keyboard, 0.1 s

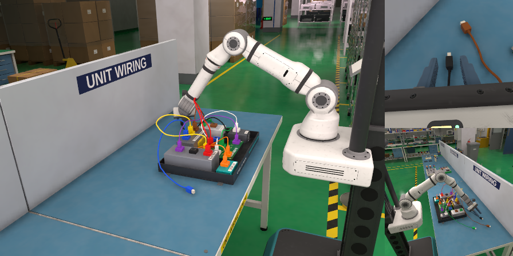R -77 583 1638, -16 57 81, 98 0 19, 38. Base. Camera 636, -1 37 93, 100 4 0

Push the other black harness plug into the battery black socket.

> a2 f9 w4 x10
